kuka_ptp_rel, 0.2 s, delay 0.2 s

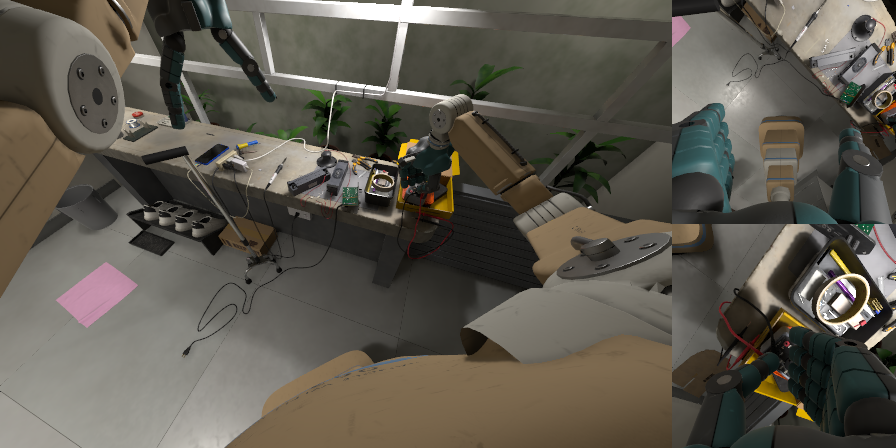R joints 21 55 89 48 -98 8, 524 -551 120, 16 -11 -98, 98 -7 17, 12, tips 0 -20 180, 43 18 184, 14 18 184, -14 18 184, -43 18 184. L joints 104 1 24 22 -118 119, 656 -31 435, 1 0 -100, 0 -100 0, 156, tips 0 97 180, 43 -93 183, 14 -93 183, -14 -93 183, -43 -93 183. Torso joints 462. Camera 100 -37 635, 57 -26 -78, -42 -91 0

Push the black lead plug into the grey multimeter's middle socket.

R: PTP_REL {A1 0.33, A2 -0.19, A3 -0.56, A4 -0.23, A5 0.05, A6 -0.35}
R: GRIP(13.1)
L: PTP_REL {A1 0.08, A2 -0.01, A3 -0.18, A4 0.00, A5 0.10, A6 -0.03}
